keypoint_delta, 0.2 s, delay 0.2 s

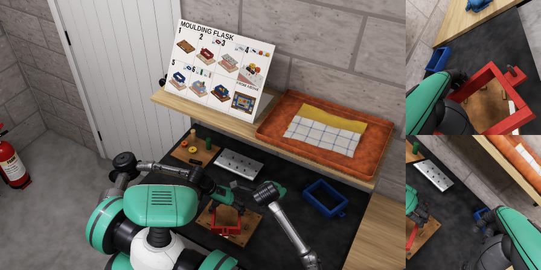R 168 1101 767, 0 100 0, 39 0 92, 32, tips 15 14 124, 15 79 125, 6 44 74, -10 40 66, -21 39 60. L 30 1288 863, 0 100 1, -99 0 12, 96, tips 15 8 123, 21 -116 117, 4 -116 119, -13 -115 117, -28 -110 97. Base. Camera 2186, -3 70 71, 100 4 0

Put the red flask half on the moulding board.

R500500500502500504499500496t500500500i500500500m500500500r500500499l500500500 L511506515505500463493500536t499476503i500511504m501508502r500504501 B500500500
